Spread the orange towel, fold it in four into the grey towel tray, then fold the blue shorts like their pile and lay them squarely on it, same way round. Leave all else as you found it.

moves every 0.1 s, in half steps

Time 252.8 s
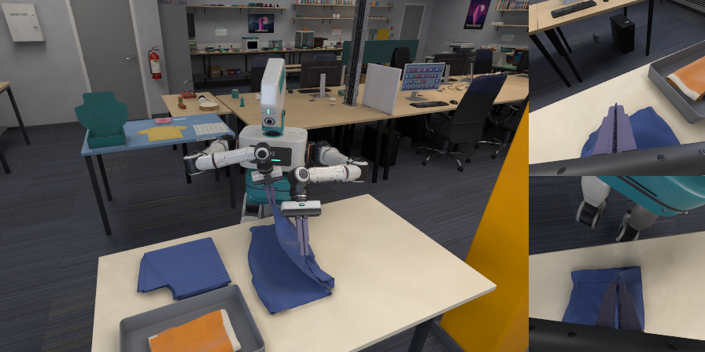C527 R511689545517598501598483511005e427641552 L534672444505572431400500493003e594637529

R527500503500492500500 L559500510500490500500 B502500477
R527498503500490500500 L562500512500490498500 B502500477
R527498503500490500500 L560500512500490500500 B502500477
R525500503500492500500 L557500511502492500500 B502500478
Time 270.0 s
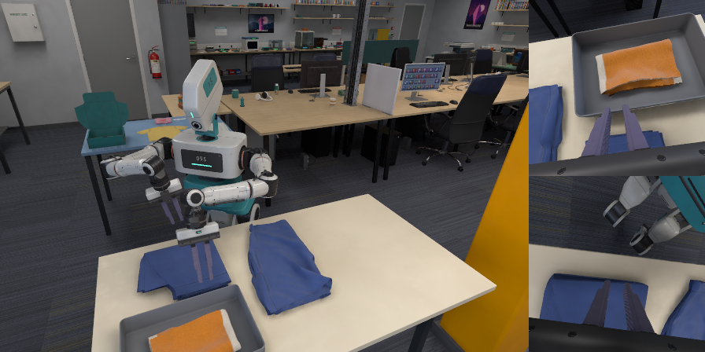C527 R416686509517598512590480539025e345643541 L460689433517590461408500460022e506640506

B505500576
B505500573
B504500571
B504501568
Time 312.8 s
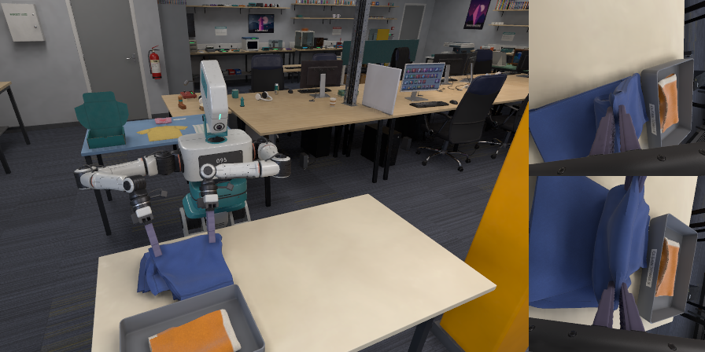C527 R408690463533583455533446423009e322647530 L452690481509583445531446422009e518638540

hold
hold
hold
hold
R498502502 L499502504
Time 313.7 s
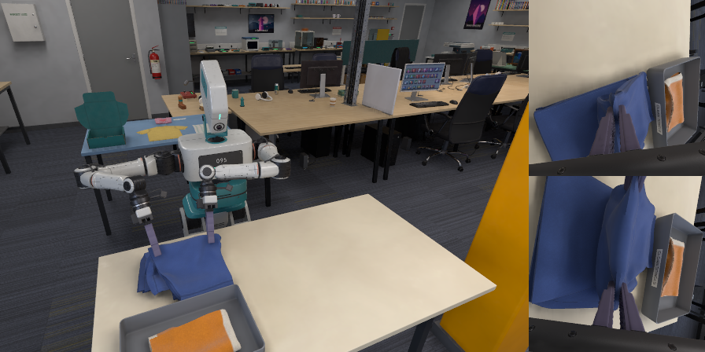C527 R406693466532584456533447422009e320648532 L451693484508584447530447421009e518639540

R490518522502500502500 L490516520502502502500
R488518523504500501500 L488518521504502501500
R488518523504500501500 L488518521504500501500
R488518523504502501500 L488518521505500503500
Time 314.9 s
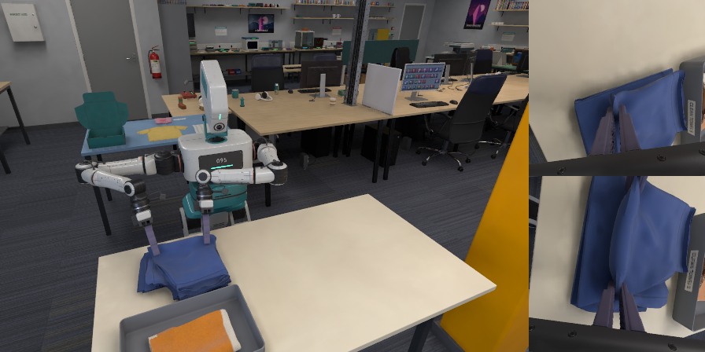C527 R398705481528589465534457417009e315648543 L443705498505590456532457415009e515645539

R491516518507500503500 L493516518507500503500
R495514513507500503500 L495514513507502503500
R496510509505500503500 L496510509
L497506507502500502500
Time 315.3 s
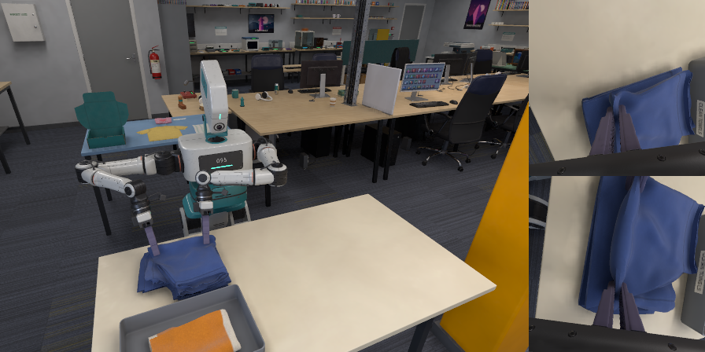C527 R397707483526591468535460415009e315648544 L442707501503591459532460414009e514647538

R499504504
hold
hold
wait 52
R500502502502500502511 L498504500504500499511
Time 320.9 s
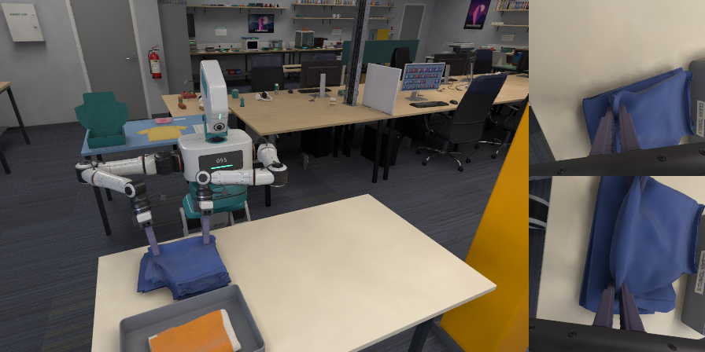C527 R397707484526591468535460415009e315648544 L442707501503591459532460414009e515647538

R498502502507500503500 L498502502508500500500
R497500505511498504520 L497500507511500504521
R498500509515498505500 L496502509513500505500
R497498507513500505510 L497500507513500505510
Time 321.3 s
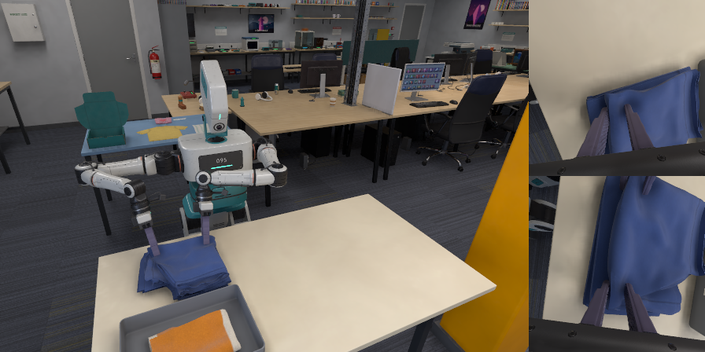C527 R397707485524594476536468412038e316648541 L442707502501594467533468411039e515648538

R498500509513500505500 L498500509513500505500
R496500511511500506512 L496502511513500505512
R494500511511500506500 L494502511511500504500
R494500511511500506514 L494500511511500504513
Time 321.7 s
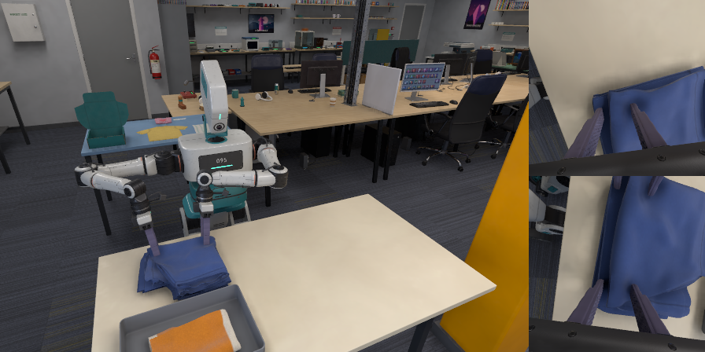C527 R396707488520597484537478410062e318648537 L441707505498597476534478408062e515649538

R495500515511500504500 L495500513511500504500
R495500515509500504511 L495500515509500504512
R494500511509500504500 L495500513509500504500
R496500509509500504504 L496498509509500504503
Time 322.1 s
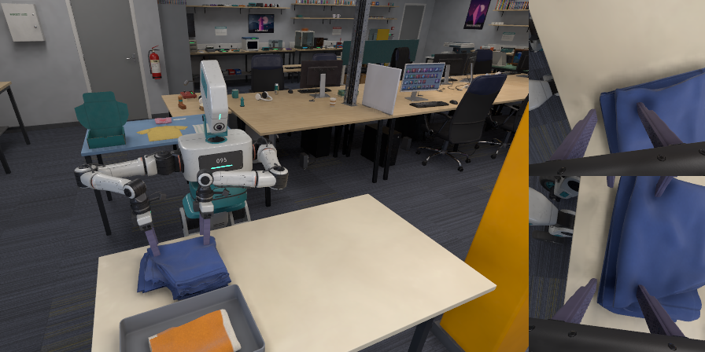C527 R395707490517598492538486409080e319648535 L440707507494598483534486407080e515650539

R497494507507500503500 L497494507507500503500
R498490502504500501500 L498490502
hold
R500498500
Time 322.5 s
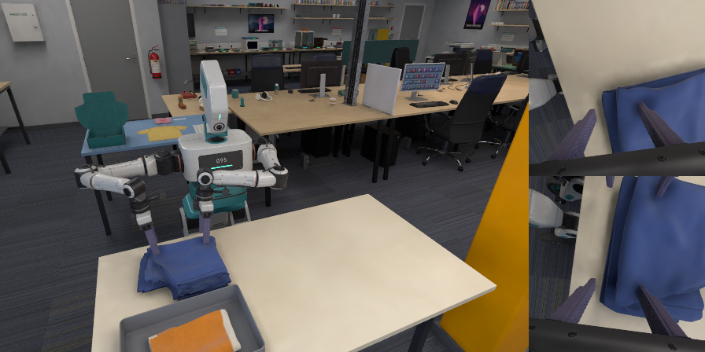C527 R394706491516599494538489408080e320648533 L439706508494599485535488407080e515650538

L500500500
hold
L500498500502500502500
R500492500 L500492500
R500482500 L500482500
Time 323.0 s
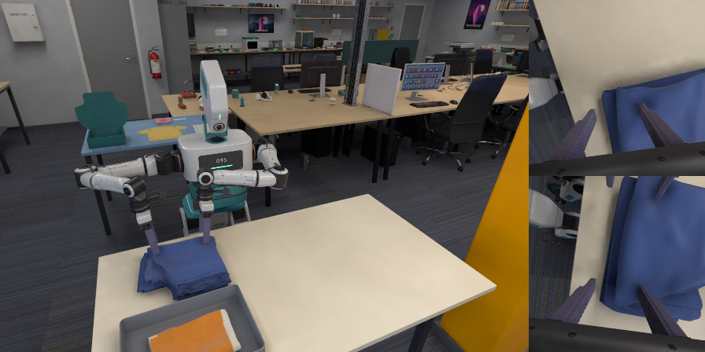C527 R394705491516599494538489408080e320648533 L439705508493599486535489407080e515650538

R500470500 L500470500
R500462500500500502500 L502462500
R500456498 L502454500500500502500
R499454496502500502500e509490486 L504452501503498504500
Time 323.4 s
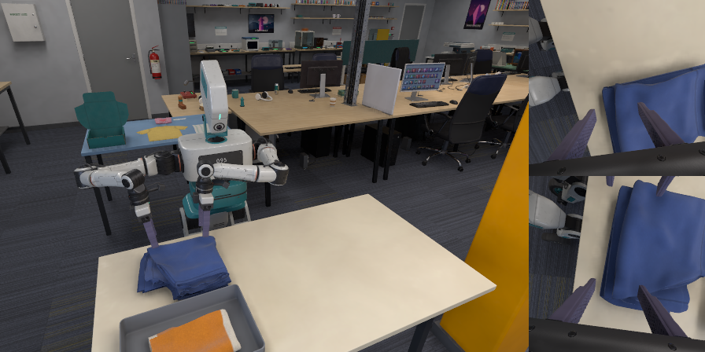C527 R394696491515599494538489408080e321647531 L439695508492599486535490407080e515646539

R493454493e508488490 L513454502503498504500
R484456491502500502500e505490495 L521456504501498504500
R477460488503500504500e505494495 L532458506501498504500
R472460483e503494495 L538460507501498504500
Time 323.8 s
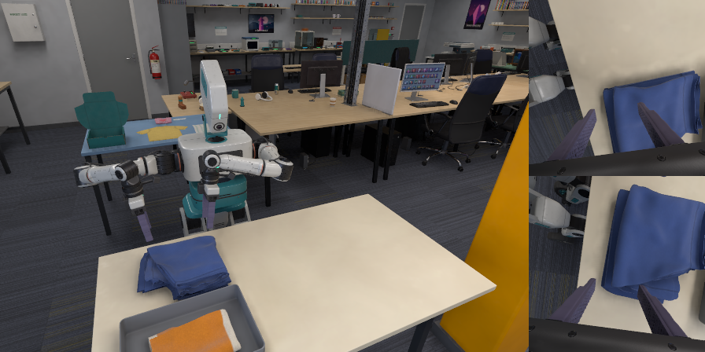C527 R390686488514599496538491408080e322645530 L445686509489599487537492407080e520641540

R467466480502500502500 L540468508501498504500e544484516
R468474482502500502500 L538472508501498504500e542474518
R475480487 L532480506e534480516
R483486489500500502500 L524488505
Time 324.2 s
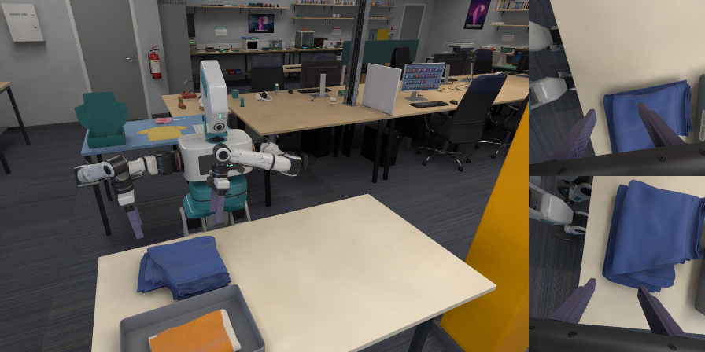C527 R384680485513599498539493408080e322645530 L453680511487598487538493408080e528637543

R491494494
L502498500
L500500500
L500500500500500502500
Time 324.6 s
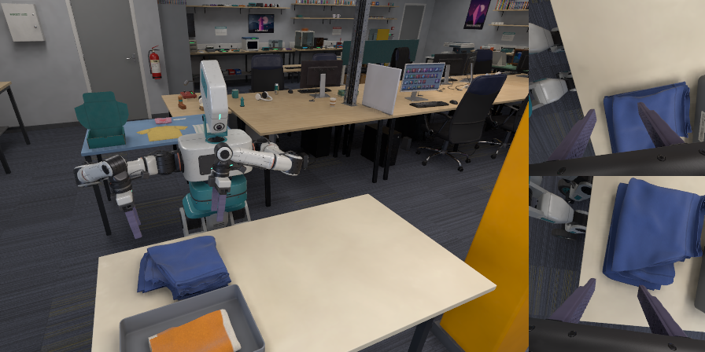C527 R383680484513599498538493408080e322644529 L454680511487598487538493408080e529637544

hold
R500500500500500500503 L502500502500500500503
R496496499 L507496507
R489492496498500500510 L515490513500500500510
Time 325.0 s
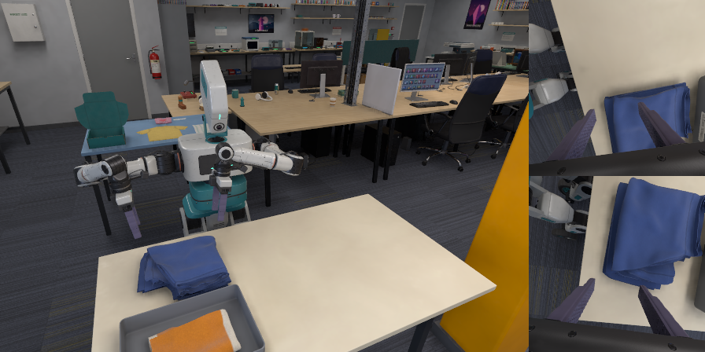C527 R383679484512599497539493408090e322644529 L455679512486598487538493408090e531637544

R482486493498500498500 L526484519500500498500
R478482492497500496509 L534480526500500498510e530480518
R474478491495500497500 L542474534500500498500e541468528
R472474491495500497509 L547470539500500498509e546458537
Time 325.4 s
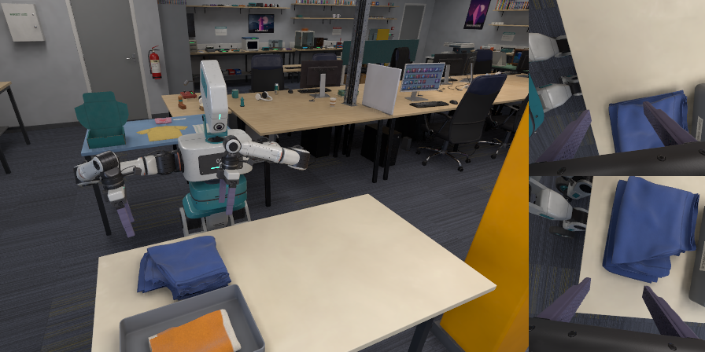C527 R378675482515599495538489408108e321645532 L463674518487598486538492408108e538633548

R469474490495500497500 L549470539500498498500e544466538
R469474490495500497509 L549470539501498496509e540476535
R469474490 L549470539501500496500e538478537
R469476490496500499507 L549470539500500498507e540468547
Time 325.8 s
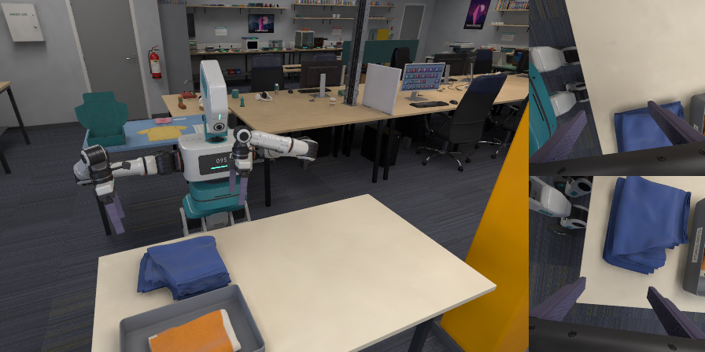C527 R371669480517598492538486409124e320645534 L474667527489598486538491408125e547627557

R473478489495500497500 L544474536500500498500e535474544
R476480491497500496504 L537478531502500498503e527486533
R482486493498500498500 L529484523502500498500
R489490496 L519488514
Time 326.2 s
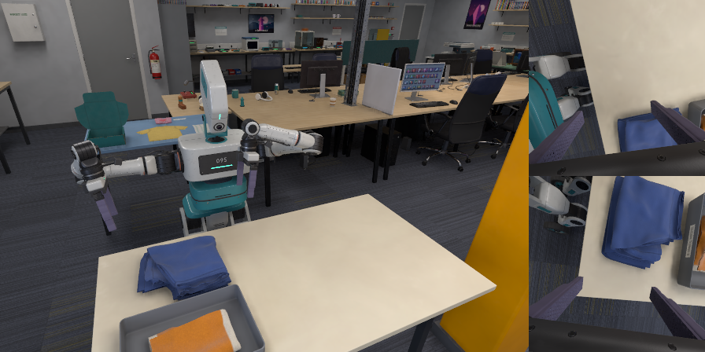C527 R366665479519598489538483409128e319645535 L481663533490598485538490408128e554623565

R493494497 L510494508
hold
hold
hold
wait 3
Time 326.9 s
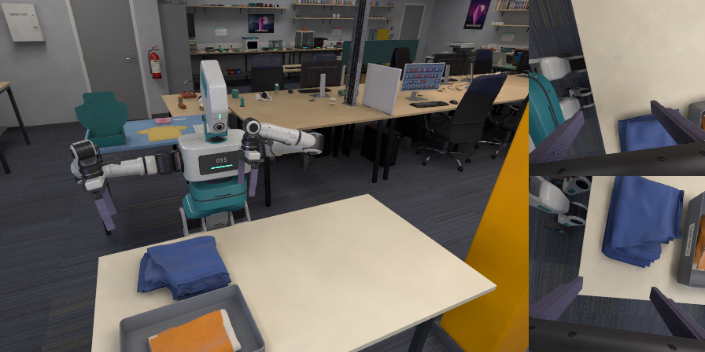C527 R365665478519598489538483409128e319644535 L482662533491599486538490408128e555623566

L500502500
hold
hold
hold
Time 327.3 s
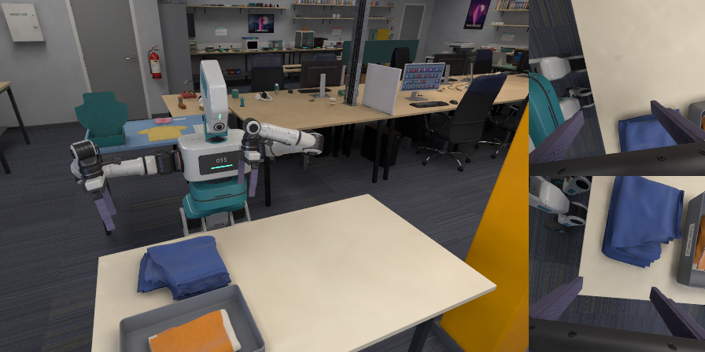C527 R366665478519598489538483409128e319644535 L482663533491599486538490408128e555623566

hold
hold
hold
hold
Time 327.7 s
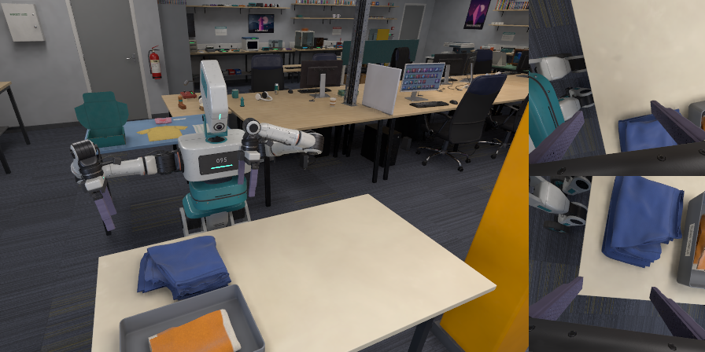C527 R366665478519598489538483409128e319644535 L482663533491599486538490408128e555623566

hold
hold
hold
hold
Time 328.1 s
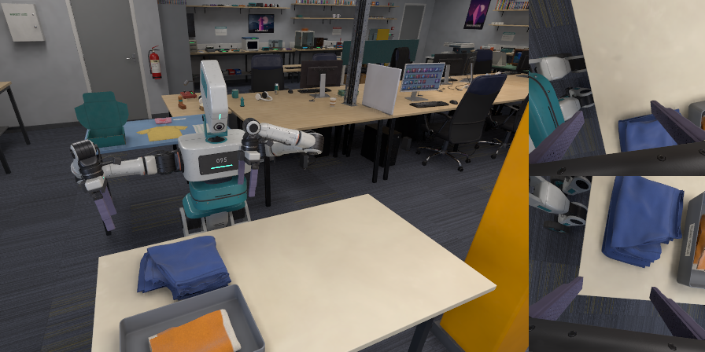C527 R366665478519598489538483409128e319644535 L482663533491599486538490408128e555623566

done
